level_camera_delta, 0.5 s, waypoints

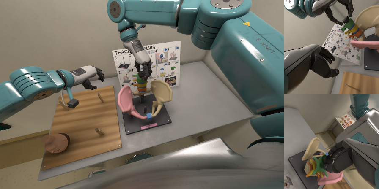R -1 313 333, 0 100 0, 53 0 -85, 36, tips 15 21 124, 24 72 125, 6 72 125. L -206 357 314, 2 95 32, -50 29 -82, 32, tips 15 -23 125, 23 -70 126, 7 -70 125. Base. Head -15 55. Camera 577, 0 82 57, 100 0 0

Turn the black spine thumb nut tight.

R500501500500502500489t500506500i500495500m500495500 L500500500500500500499t500500500i500500500m500499500 B499500500
